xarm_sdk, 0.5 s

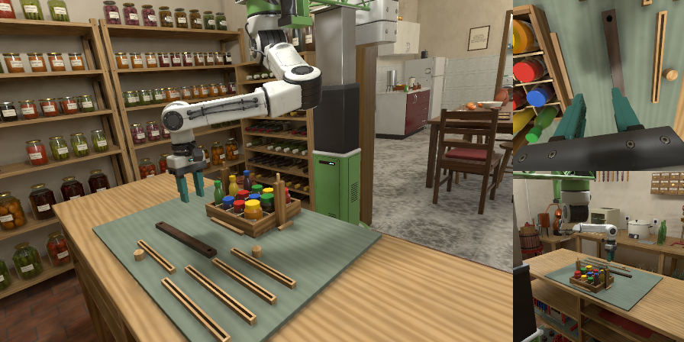R 764 75 142, 0 0 -100, 100 4 0, 41. Base. Camera 1126 780 430, -63 -72 -29, -73 67 -9
arm.set_servo_cartesian([764.0, 75.2, 141.6, -179.8, 0.2, 92.5])
arm.set_gripper_position(366)
base.move(0.0, 0.0, 0.0)

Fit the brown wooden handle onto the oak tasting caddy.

arm.set_servo_cartesian([808.9, 59.3, 114.7, -180.3, 0.0, 93.5])
base.move(0.0, -0.1, 0.0)
